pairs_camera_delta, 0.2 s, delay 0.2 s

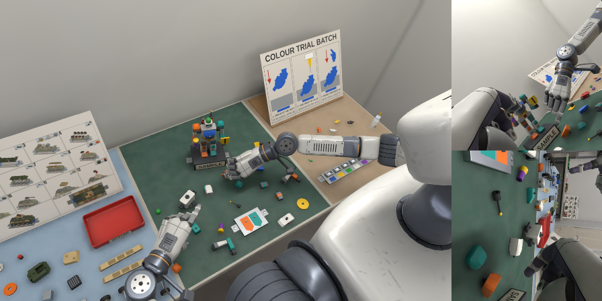R 18 62 1089, -64 4 77, -58 62 -52, 31, tips 15 15 124, 15 78 125, 7 43 74, -10 40 66, -21 39 59. L -94 209 860, 25 -6 97, -33 93 15, 72, tips 15 12 123, 15 -106 124, 6 -44 74, -10 -40 66, -21 -39 60. Base. Camera 960, 5 -61 -79

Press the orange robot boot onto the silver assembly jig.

R: position x=-1 y=+6 z=+8 rotation rx=+0.6 ry=-0.1 rz=+0.7 grip=+1 thumb thumb_x=+0 thumb_y=+0 thumb_z=+0 index index_x=+0 index_y=+0 index_z=+0 middle middle_x=+0 middle_y=+0 middle_z=-1 ring ring_x=+0 ring_y=+0 ring_z=+0 little little_x=+0 little_y=+0 little_z=-1 | L: position x=+0 y=+0 z=+0 thumb thumb_x=+0 thumb_y=+0 thumb_z=+0 index index_x=+0 index_y=+0 index_z=+0 middle middle_x=+0 middle_y=+0 middle_z=+0 ring ring_x=+0 ring_y=+0 ring_z=+0 little little_x=+0 little_y=+0 little_z=+1 | base forward=+0 left=+0 turn_left=+0.0
